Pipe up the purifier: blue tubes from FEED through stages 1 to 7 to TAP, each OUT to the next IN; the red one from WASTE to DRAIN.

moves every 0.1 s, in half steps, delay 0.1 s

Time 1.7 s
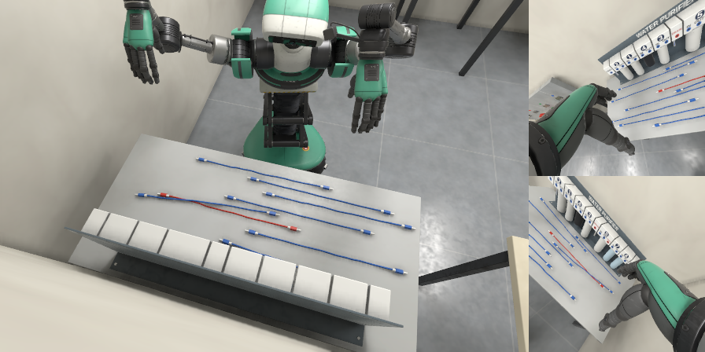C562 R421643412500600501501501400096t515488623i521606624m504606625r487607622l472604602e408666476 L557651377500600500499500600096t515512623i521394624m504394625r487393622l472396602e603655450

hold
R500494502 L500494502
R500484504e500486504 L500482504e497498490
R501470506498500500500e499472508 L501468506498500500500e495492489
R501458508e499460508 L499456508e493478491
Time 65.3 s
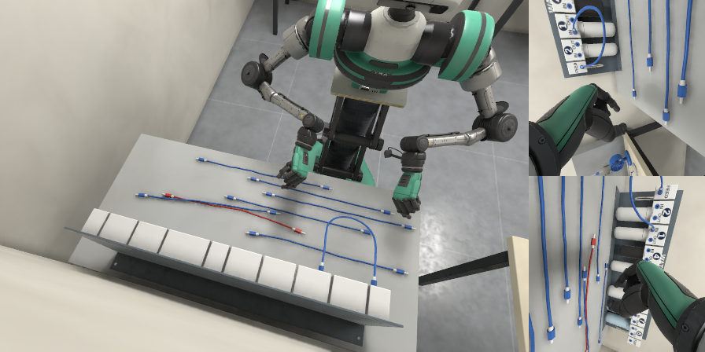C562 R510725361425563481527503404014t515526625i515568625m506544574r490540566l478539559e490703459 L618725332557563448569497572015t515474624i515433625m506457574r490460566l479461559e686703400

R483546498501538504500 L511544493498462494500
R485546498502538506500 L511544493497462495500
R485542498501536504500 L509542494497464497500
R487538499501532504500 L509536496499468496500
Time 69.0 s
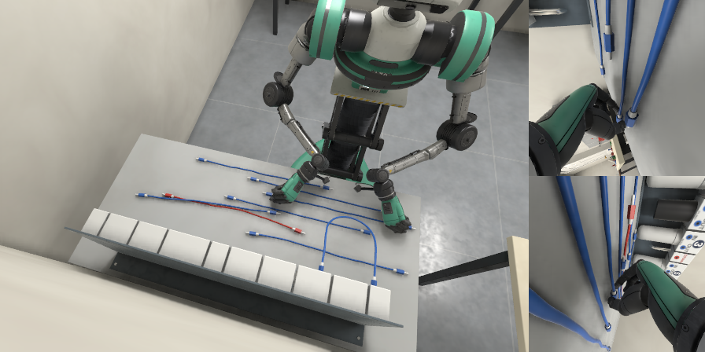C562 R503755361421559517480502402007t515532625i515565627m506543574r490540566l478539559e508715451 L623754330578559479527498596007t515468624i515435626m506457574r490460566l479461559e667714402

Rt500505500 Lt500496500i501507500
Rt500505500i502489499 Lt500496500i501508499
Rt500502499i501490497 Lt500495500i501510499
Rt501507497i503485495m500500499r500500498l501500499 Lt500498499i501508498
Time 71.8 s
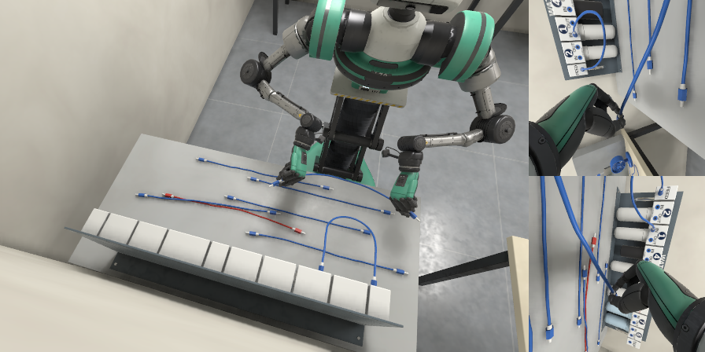C562 R510721359429564471541503409001t516535624i517558626m506545562r490543556l478542551e485697462 L614721332548564440579497561002t516464624i516440626m507455563r490457556l478458551e690699399

R517454469499462496500t501515494i502485494 L464454481503538503500t500482494i502517494
R517456456501462496500t501518493i502482493 L457458472503538503500t500480492i503520492
R516458444503462495500t502521492i503480492 L449460462503538503500t501477491i504523491
R518460435503462495500t502524490i504477490 L445460455503538503500t501475489i505526489
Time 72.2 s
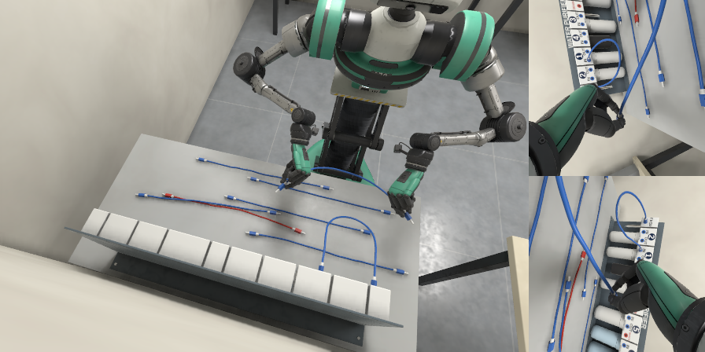C562 R514712350441566453563502423001t516535624i517558626m506545562r490543556l478542551e480691459 L605712327530566431593497538001t516464624i516440626m507455563r490457556l478458551e691694394

R521462430501462496500t502526489i503475489 L440460452503538503500t501472487i505528487
R522464428501462496500t503528487i504472486 L439462450503538503500
R522468426501464498500i505472487 L436468446505538503500
R523474422503464497500t503527488i506471485 L434474445505538503500t502473488
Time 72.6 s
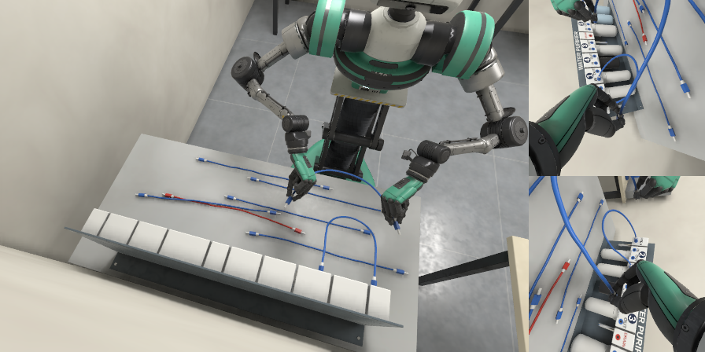C562 R519705335456568441581502442000t516536624i516557626m506545562r490543556l478542551e480688447 L591704316510568427599498512001t516463624i517440626m507455563r490457556l478458551e684690385

R526482419503466497500t502527488 L429482444503536503500
R528490416501468498500 L426490441503534503500
R527502414501470498500 L427500436502530501500
R523508413501474498500 L431506433502526501500
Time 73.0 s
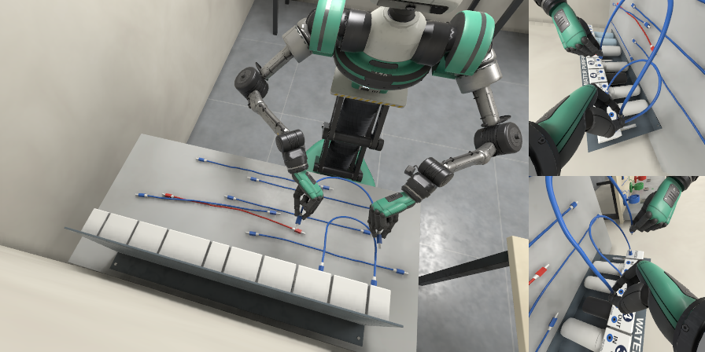C562 R525703318472570434592501461000t516536624i516557626m506545562r490543556l478542551e486686432 L576702304492570429599500489001t516463624i517440626m507455563r490457556l478458551e672687376

R517514417501480498500 L438514436502522501500
R513516422499484498500 L445516440502518499500
R508516436500488500500 L457516447500512500500
R503514448500492500500 L470512456500508500500
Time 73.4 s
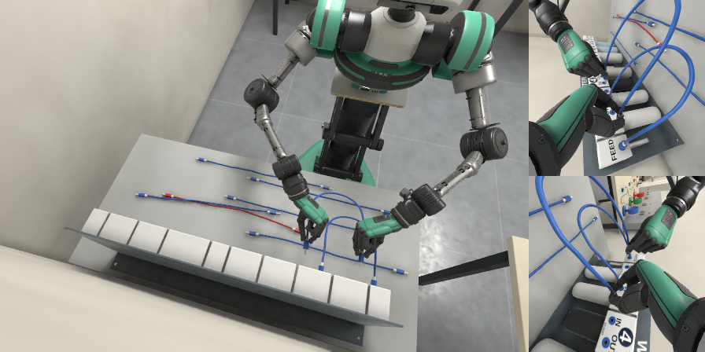C562 R528705302481570432596500473000t516536624i516557626m506545562r490543556l478542551e495685418 L565704292483570431597500476001t516463624i517440626m507455563r490457556l478458551e658683370

R499510463 L481510468
R498506476t501520493i504478491 L490506478
R497502488t501513496i503485495 L495504489t502480492i502521492r500500499
Lt501487496i501513496
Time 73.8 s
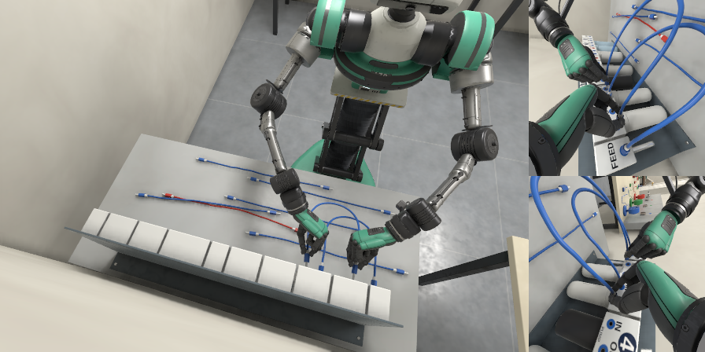C562 R527707296482571431597500475001t516535624i517557626m506545562r490543556l478542551e500683413 L562706286482571432597500475001t516463624i516440626m507455563r490457556l478458551e651681369

hold
hold
hold
hold
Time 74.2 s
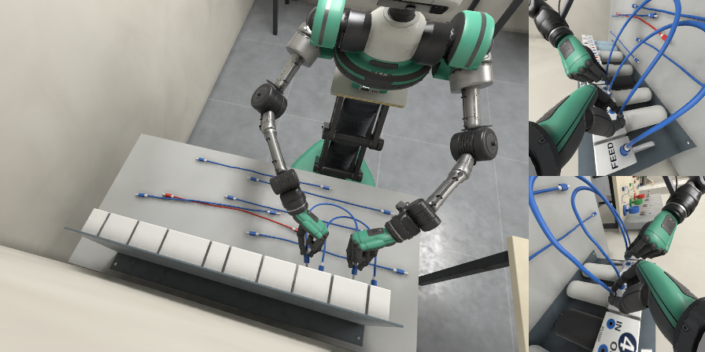C562 R527707296482570431597500474002t516534625i517557626m506545562r490543556l478542551e500683413 L562706286482571431597500475002t516464624i516440626m507455563r490457556l478458551e651682369

hold
R502496499502504499500 L502498499496502501500
R502492499504510499500 L504500499490504503500
R504490499506512498500 L504500501486506504500
R504490499506512498500 L504500501488504503500
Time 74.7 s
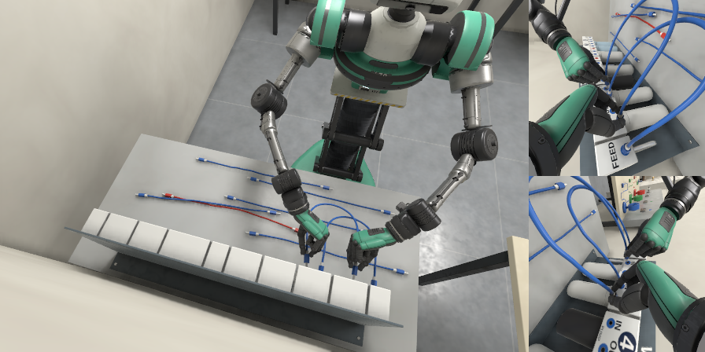C562 R527706296478573435595500468002t516534625i517557626m506545562r490543556l478542551e500683413 L562706286479566428596500472002t516464624i516440626m507455563r490457556l478458551e653683370

R504492499504508499500 L502500501492502502500
L500500500
hold
hold
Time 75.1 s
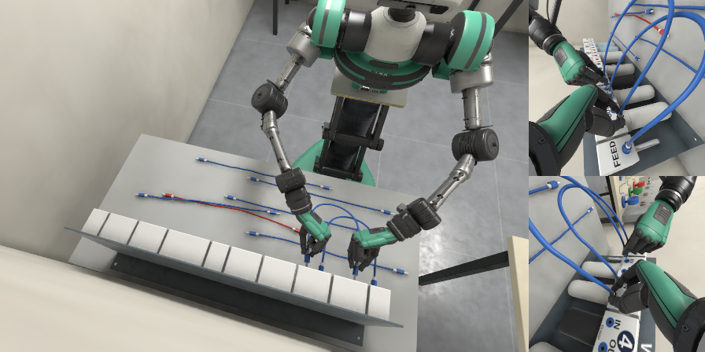C562 R528705296477573436594500466002t516534625i517557626m506545562r490543556l478542551e500682412 L563706286478564426596500471002t516464624i516440626m507455563r490457556l478458551e654684370

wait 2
R499500498504500499500 L499500498
R497498497506500498500 L498500494
R498498492506498498500 L496500493498500501500
R497498490504498499500 L496498491
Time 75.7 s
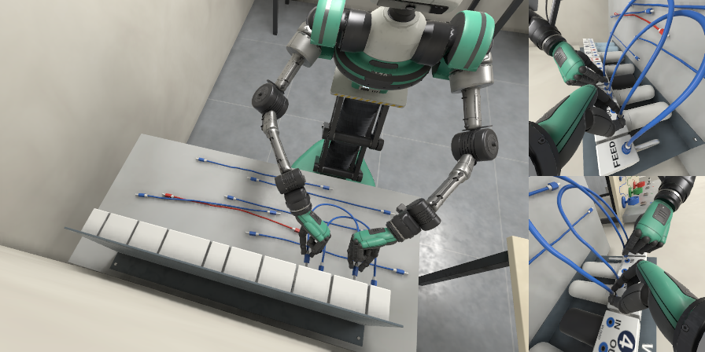C562 R527705295477575438594500466002t516534625i517557626m506545562r490543556l478542551e501681411 L562706285478564426596500471002t516464624i516440626m507455563r490457556l478458551e653684370

R497498488 L497498488
R495498489 L499498488
R497498488t500516495i501484494 L497500488
R496500486t500520493i502482492 L497500488
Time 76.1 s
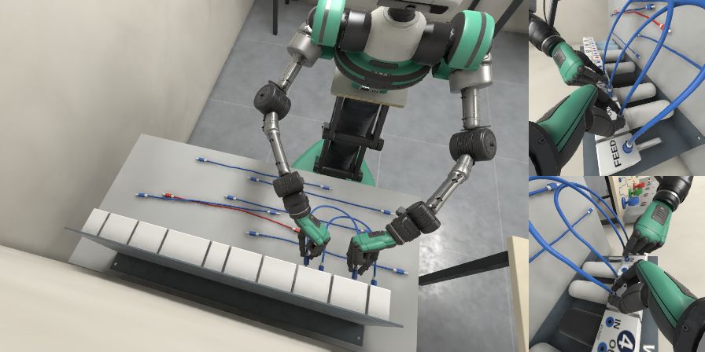C562 R527705294478576439594500467002t517534625i517556626m506545562r490543556l478542551e503679409 L562706283478563425596500471002t516464624i516440626m507455563r490457556l478458551e651683370

R496502486t500523491i503480491
Rt501526490i504477489 Lt500484494i502516494
Rt501529488i504475488 Lt500481493i503519493
Rt501532487i505473487 Lt500478491i503522491
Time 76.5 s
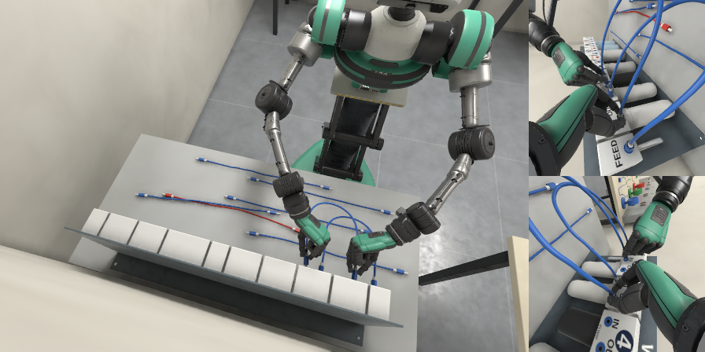C562 R527705293479576439594500467002t518532625i516554625m506545562r490543556l478542551e503679408 L561705283478563426596500471001t518464624i516440626m507455563r490457556l478458551e650682370

Lt500476489i504524490
Lt501473488i505526489
Rt501533486i505473486 Lt501473487i506528487
Li505528487
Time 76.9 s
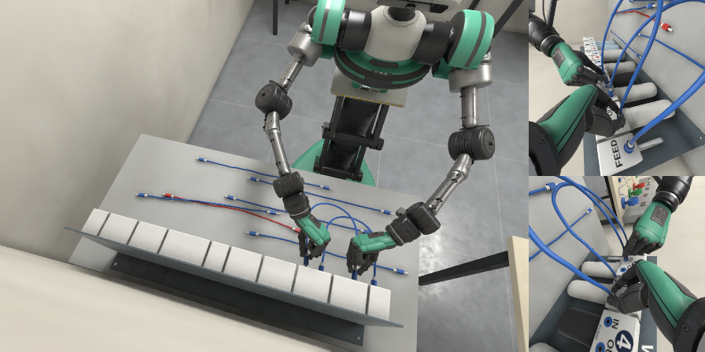C562 R527704293479576439594500467002t518532625i517553625m506545562r490543556l478542551e503679408 L561705283478563426596500471000t518463624i516440626m507455563r490457556l478458551e650682370

hold
R496506493
R498506499
R499506504
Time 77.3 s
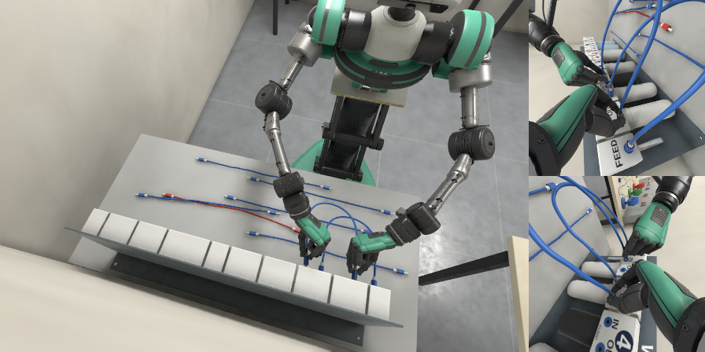C562 R527705293478576439594500467002t517532625i516553625m506545562r490543556l478542551e503679409 L561705283478563426596500471000t518462624i516440626m507455563r490457556l478458551e650682370

R501502512 Lt500474488
R504502515t502529488i505476488
R504500514t500521493i503483493
R502500508t500517495i502487495
